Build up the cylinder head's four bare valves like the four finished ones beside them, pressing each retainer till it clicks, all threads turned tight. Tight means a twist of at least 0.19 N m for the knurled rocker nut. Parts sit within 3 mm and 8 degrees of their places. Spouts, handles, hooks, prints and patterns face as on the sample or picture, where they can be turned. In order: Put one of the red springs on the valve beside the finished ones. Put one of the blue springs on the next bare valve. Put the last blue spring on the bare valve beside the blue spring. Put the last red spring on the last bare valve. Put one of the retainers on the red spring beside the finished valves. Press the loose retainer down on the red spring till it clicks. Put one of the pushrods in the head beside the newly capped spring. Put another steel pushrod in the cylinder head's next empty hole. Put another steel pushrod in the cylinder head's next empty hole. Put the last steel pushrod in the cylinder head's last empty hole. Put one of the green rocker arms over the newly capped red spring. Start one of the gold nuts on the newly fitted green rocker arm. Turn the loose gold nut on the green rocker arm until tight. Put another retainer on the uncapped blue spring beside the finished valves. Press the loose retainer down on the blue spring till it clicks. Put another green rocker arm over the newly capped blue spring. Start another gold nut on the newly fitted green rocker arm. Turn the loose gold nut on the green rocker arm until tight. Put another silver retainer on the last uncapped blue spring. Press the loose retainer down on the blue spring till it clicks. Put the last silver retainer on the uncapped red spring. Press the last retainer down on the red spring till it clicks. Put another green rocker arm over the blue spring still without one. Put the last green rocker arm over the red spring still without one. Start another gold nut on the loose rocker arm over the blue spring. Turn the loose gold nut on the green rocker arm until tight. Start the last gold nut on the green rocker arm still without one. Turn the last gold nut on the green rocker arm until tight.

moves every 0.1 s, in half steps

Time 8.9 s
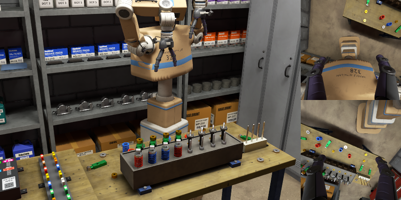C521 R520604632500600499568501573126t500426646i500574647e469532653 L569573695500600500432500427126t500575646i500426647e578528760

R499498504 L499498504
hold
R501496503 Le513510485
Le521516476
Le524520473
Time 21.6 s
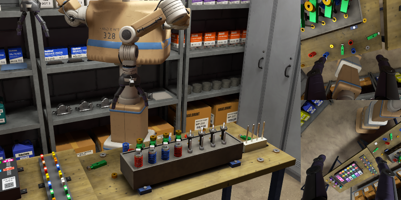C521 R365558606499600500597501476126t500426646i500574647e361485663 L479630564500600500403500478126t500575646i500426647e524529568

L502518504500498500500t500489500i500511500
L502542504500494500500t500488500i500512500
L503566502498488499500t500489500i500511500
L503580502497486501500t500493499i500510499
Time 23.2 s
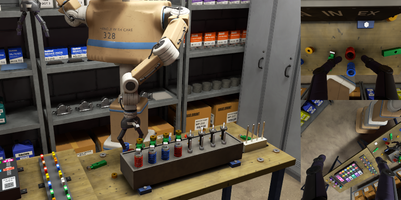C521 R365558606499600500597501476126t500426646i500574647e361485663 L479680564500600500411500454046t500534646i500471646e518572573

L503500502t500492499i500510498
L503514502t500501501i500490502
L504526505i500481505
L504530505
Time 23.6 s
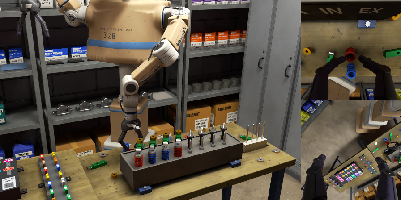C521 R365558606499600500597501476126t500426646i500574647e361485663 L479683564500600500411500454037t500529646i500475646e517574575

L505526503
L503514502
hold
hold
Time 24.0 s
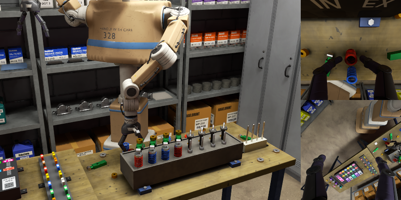C521 R365558606499600500597501476126t500426646i500574647e361485663 L479687565500600500411500454044t500530646i500470646e516577577

hold
Lt500496500i500504500
hold
Lt500496500i500504500
Lt500496500i500504500
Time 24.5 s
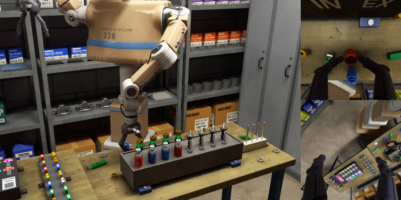C521 R365558606499600500597501476126t500426646i500574647e361485663 L479687565500600500411500454035t500526646i500474646e516577576

Lt500496500i500504500
Lt500496500i500504500
Lt500499500i500504500
Lt500498499i500504499
Lt500491497i500513496
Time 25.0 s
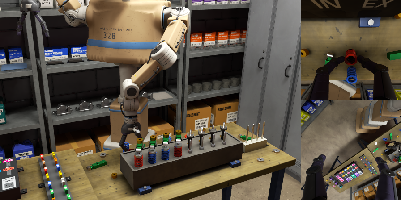C521 R365558606499600500597501476126t500426646i500574647e361485663 L479687565500600500411500454029t500523646i500477646e516577576

Lt500485495i500521492
L503484502t500484494i500523491
L506462502t500484494i500523491
L514436497500498500500
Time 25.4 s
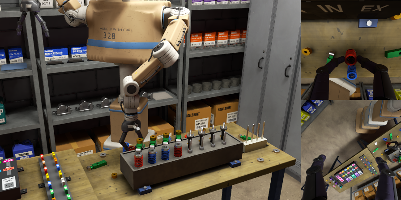C521 R365559606499600500597501476126t500426646i500574647e361485663 L480682564500600499411499454027t500521645i500478646e517575575

L525414493501496498500
L535402488501496498500
L545404485500496500500
L555410480500494500500
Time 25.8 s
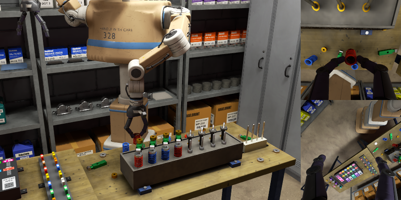C521 R365559606500600500597500476126t500426646i500574647e361485663 L487663561500600499413499451027t500521645i500478646e529561568

L565414477501492498500
L570420476503492499500
L575426472503492499500
L580432468501490498500
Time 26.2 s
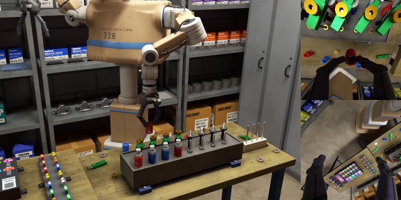C521 R365558606500600500597501476126t500426646i500574647e361485663 L502646555500600499416500445027t500521645i500478646e545549565

L585438469501490498500
L588446468500490500500
L590454465500490500500
L590464465501490498500
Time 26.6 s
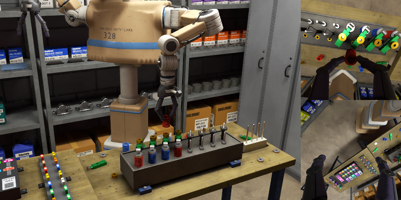C521 R366558606499600500597501476126t500426646i500574647e361485663 L521636547500600499421499439027t500521645i500478646e562541569

L592474466501490498500
L586488467500490500500
L576504470500492500500
L563520475500494500500
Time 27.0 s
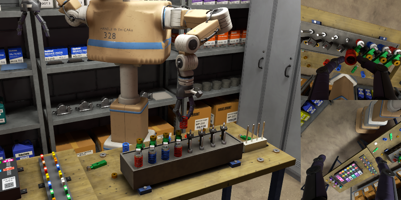C521 R366558606499600500597501476126t500426646i500574647e361485663 L538635540500600500425500434027t500521645i500478646e572540574

L549536482498494499500
L534544489
L519546494498498499500
L507534500
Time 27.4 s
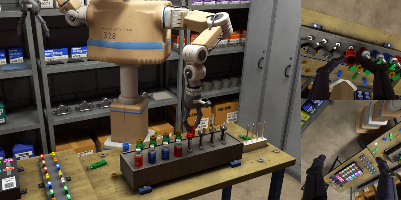C521 R366558606499600500597501476126t500426646i500574647e361485663 L545645538500600500426500432027t500521645i500478646e573545574

hold
hold
hold
hold
hold
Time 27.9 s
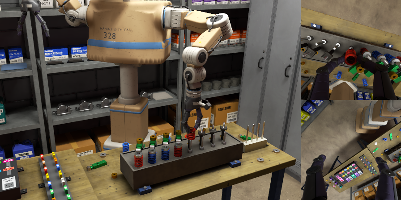C521 R366558606499600500597501476126t500426646i500574647e361485663 L545646538500600500426500432027t500521645i500478646e573546574

L496496502
hold
hold
hold
L502500501
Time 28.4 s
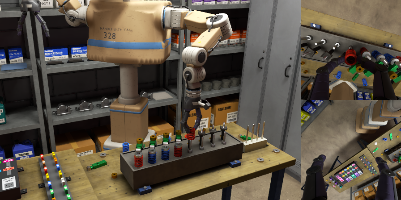C521 R366558606499600500597501476126t500426646i500574647e361485663 L544646537500600500426500432027t500521645i500478646e572546574

L500502500
L500512500
L499522502
L501534503
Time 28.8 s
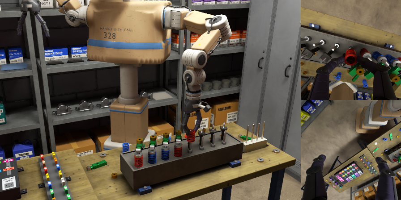C521 R366558606499600500597501476126t500426646i500574647e361485663 L544649537500600500426500432027t500521645i500478646e571548573

L501542503
L501544503
L499540502500500500500
L499532502
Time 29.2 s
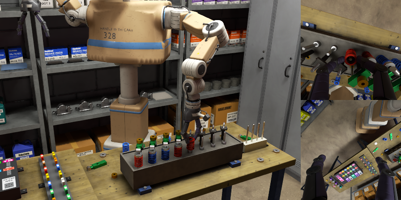C521 R366558606499600500597501476126t500426646i500574647e361485663 L544658537500600500426500432027t500521645i500478646e568554572

L499520504
L501508506
L501500503
hold
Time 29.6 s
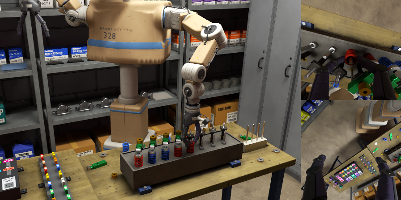C521 R366558606499600500597501476126t500426646i500574647e361485663 L544662537500600500426500432027t500521645i500478646e567556572

hold
Lt500488497i500518494
Lt500496499i500506498
L501498503t500501500i500499500
Lt500503499i500497500
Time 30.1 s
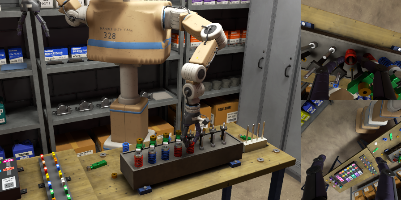C521 R366558606499600500597501476126t500426646i500574647e361485663 L544662537500600500426500432029t500523646i500477646e567556572

Lt500505500i500495500
Lt500507500i500494500
hold
hold
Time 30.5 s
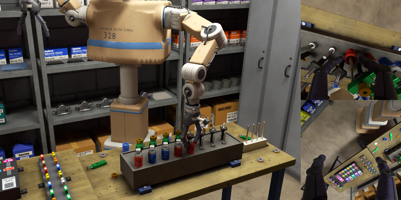C521 R366558606499600500597501476126t500426646i500574647e361485663 L544662537500600500426500432042t500530646i500471646e567556572

hold
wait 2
L501494503
L501486503
L499466502
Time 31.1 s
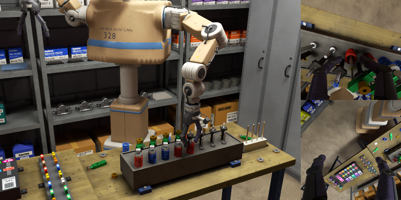C521 R366558606499600500597501476126t500426646i500574647e361485663 L544660537500600500426500432044t500531646i500470646e568556572

L498444503
L492422509
L481410514
L460428526e498456496
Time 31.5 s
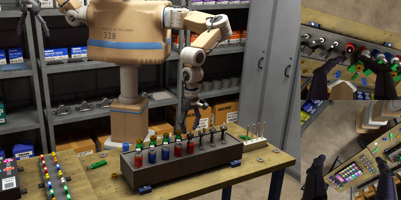C521 R366558606499600500597501476126t500426646i500574647e361485663 L541644539500600499427499432044t500531646i500470646e572547574

L437454539
L417482550501502498500
L406506555
L405526556502502501500
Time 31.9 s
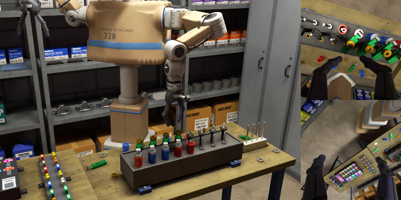C521 R366558606499600500597501476126t500426646i500574647e361485663 L524643549501600499426500433044t500531646i500470646e566544571

L408536556502502501500
L411542555
L413548556499502502500
L415552553499502502500
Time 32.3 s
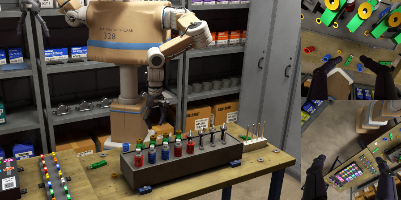C521 R365558606499600500597501476126t500426646i500574647e361485663 L505653560501600500425500434044t500531646i500470646e551553567

L417554550
L420558549502502501500
L419560551
L423560549499502502500
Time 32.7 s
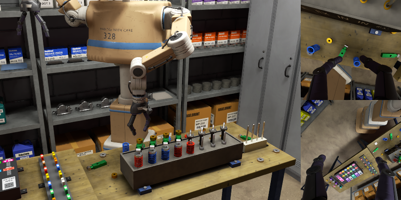C521 R365558606499600500597501476126t500426646i500574647e361485663 L487666571501600501424501435044t500531646i500470646e533564568

L427560547
L437554539499502502500
L447548534
L464538524
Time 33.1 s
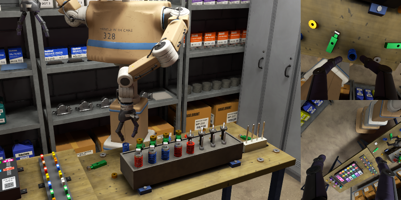C521 R365558606499600500597501476126t500426646i500574647e361485663 L473677578500600501423501436044t500531646i500470646e517574574

L477528516
L489514509
hold
hold
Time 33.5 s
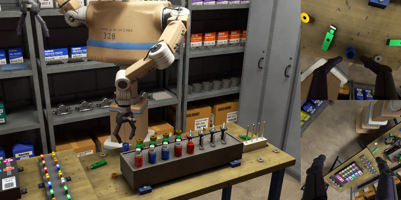C521 R365558606499600500597501476126t500426646i500574647e361485663 L471681580500600500423500436044t500531646i500470646e514577577

hold
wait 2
L503498499
L506498499
hold
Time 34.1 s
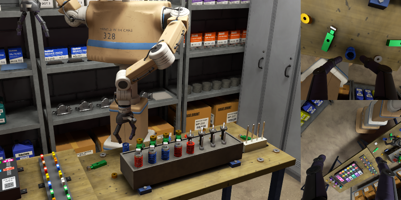C521 R365558606499600500597501476126t500426646i500574647e361485663 L471681579500600500423500436044t500531646i500470646e514577577

hold
hold
L503512502
L503526502
L502528504
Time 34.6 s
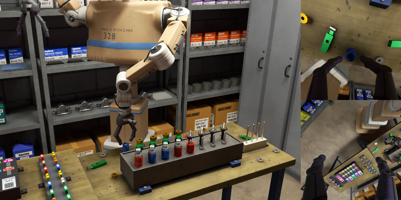C521 R365558606499600500597501476126t500426646i500574647e361485663 L471684579500600500423500436044t500531646i500470646e513579578

L502522504
L503510502
hold
L503498502
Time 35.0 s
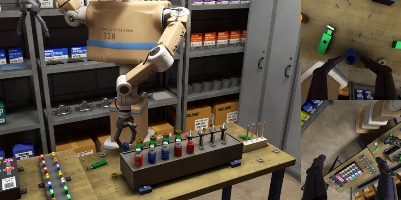C521 R365558606499600500597501476126t500426646i500574647e361485663 L471687580500600500423500436044t500531646i500470646e513581579

hold
Lt500496500i500504500
hold
Lt500496500i500504500
Lt500496500i500504500
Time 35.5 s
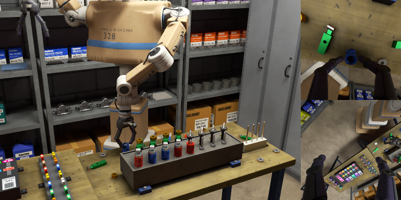C521 R365558606499600500597501476126t500426646i500574647e361485663 L471687580500600500423500436036t500527646i500474646e513581579

Lt500496500i500504500
Lt500496500i500504500
Lt500499500i500504500
Lt500498500i500504499
Lt500492498i500512496
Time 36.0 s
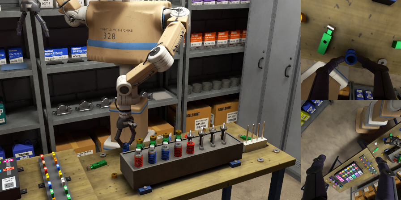C521 R365558606499600500597501476126t500426646i500574647e361485663 L471687580500600500423500436030t500524646i500477646e513581579

Lt500487496i500519493
L504494501t500486495i500520493
L507474500t500485494i500521492e504480488
L515450496i500522492
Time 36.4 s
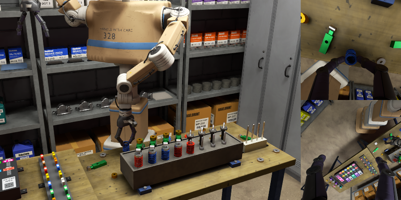C521 R365558606499600500597501476126t500426646i500574647e361485663 L472683579500600500423500436027t500522645i500478646e513579578

L532428488500502500500t500485495
L549414482i500523491
L563414475
L574418471t500484494
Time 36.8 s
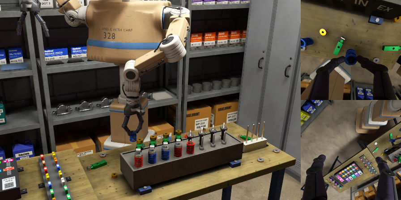C521 R365558606500600500597500476126t500426646i500574647e361485663 L483666575499600500423499436027t500522645i500479646e525568570

L579426470
L581432471501502498500
L585434469
L587438465500502500500
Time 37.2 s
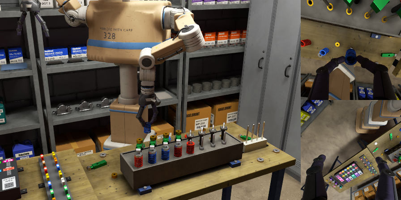C521 R365558606500600500597500476126t500426646i500574647e361485663 L500652568500600500422500437027t500522645i500479646e544556566

L590444465500502500500
L593446464e586450516
L593452464501502498500e577454522
L595454464
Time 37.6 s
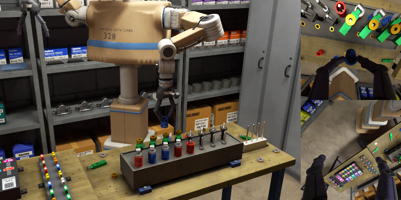C521 R366558606499600500597501476126t500426646i500574647e361485663 L520642560500600500421499438027t500522645i500479646e563546569

L594458463
L597464462500502500500
L598472460
L593482464
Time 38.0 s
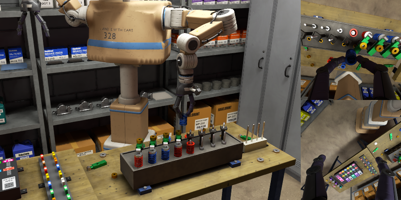C521 R366558606499600500597501476126t500426646i500574647e361485663 L540635551499600500421499439027t500522645i500479646e578541577

L586494467499502497500
L573506472
L560520476
L545532485
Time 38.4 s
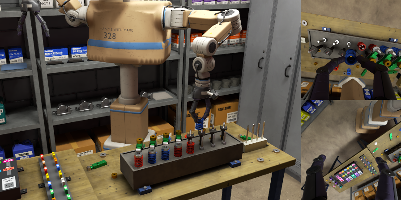C521 R366558606499600500597501476126t500426646i500574647e361485663 L555638545500600500420500440027t500522645i500479646e584542582

L527538492
L515538496
L506524499
L501506503
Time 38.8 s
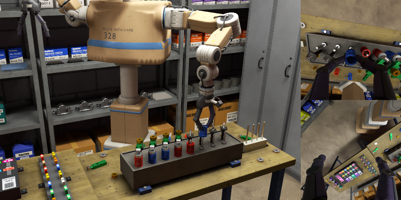C521 R366558606499600500597501476126t500426646i500574647e361485663 L558645543500600500420500440027t500522645i500479646e584546581

hold
hold
hold
hold
L496496502
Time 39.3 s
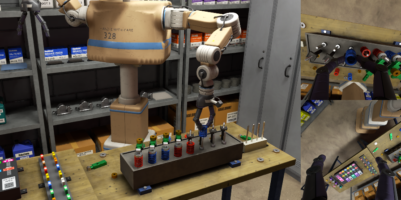C521 R366558606499600500597501476126t500426646i500574647e361485663 L558645544500600500420500440027t500522645i500479646e584546582

L495496504
hold
L498496503
hold
hold
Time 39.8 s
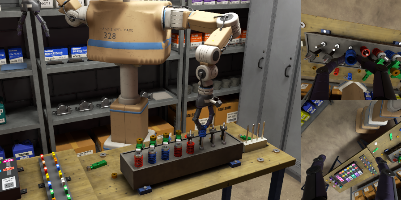C521 R366558606499600500597501476126t500426646i500574647e361485663 L558645544500600500420500440027t500522645i500479646e584546581

L499510502
L499524502
L501538503e483514486
L501544503e482518488
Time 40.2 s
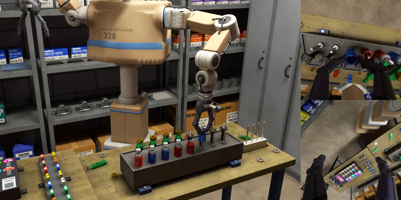C521 R366558606499600500597501476126t500426646i500574647e361485663 L558652544500600500420500440027t500522645i500479646e582548580

L501546503
L501544503
L499532502
L498520503
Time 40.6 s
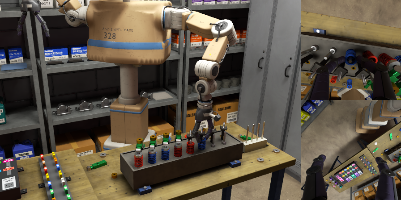C521 R366558606499600500597501476126t500426646i500574647e361485663 L558661544500600500420500440027t500522645i500479646e579553578

L499510504
hold
hold
hold
Lt500492498i500512497
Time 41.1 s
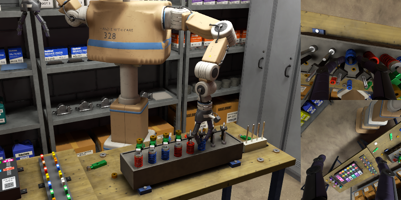C521 R366558606499600500597501476126t500426646i500574647e361485663 L558662544500600500420500440027t500522645i500478646e579554578

L499498502t500501500i500501500
Lt500502500i500498500
Lt500504500i500496500
Lt500506500i500494500
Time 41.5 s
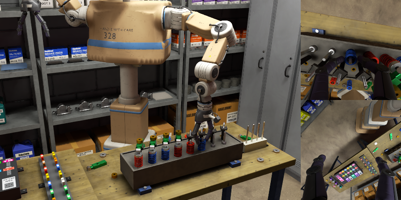C521 R366558606499600500597501476126t500426646i500574647e361485663 L558662544500600500420500440033t500525646i500476646e579554578

L501498503t500506500i500494500
Li500496500
hold
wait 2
L499494502
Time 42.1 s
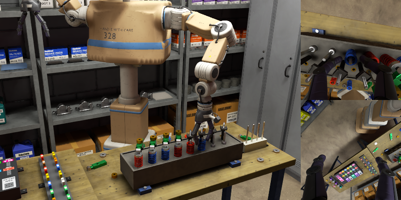C521 R366558606499600500597501476126t500426646i500574647e361485663 L558662544500600500420500440044t500531646i500470646e579554578

L499490502
L501478503
L499460504
L497442508
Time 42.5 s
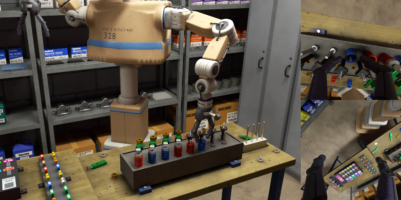C521 R366558606499600500597501476126t500426646i500574647e361485663 L558658544500600500420500440044t500531646i500470646e580552579

L491428513
L481432531
L468450553
L457474570
